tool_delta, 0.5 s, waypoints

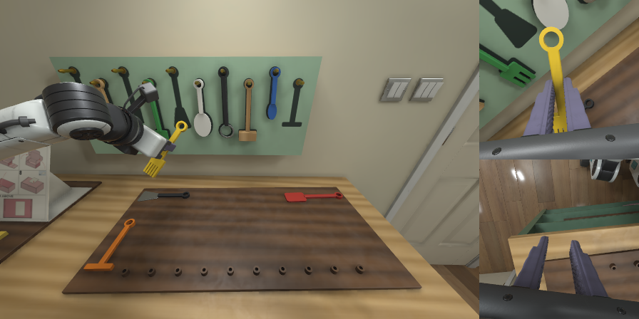R 395 307 88, 0 100 0, -96 0 27, 34. L -216 194 441, 2 56 83, 84 44 -32, 15. Base. Head 16 29. Camera 488, 0 48 88, 100 0 0

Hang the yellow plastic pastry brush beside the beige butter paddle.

R500500500500500500500 L517351496517545456485 B500500500
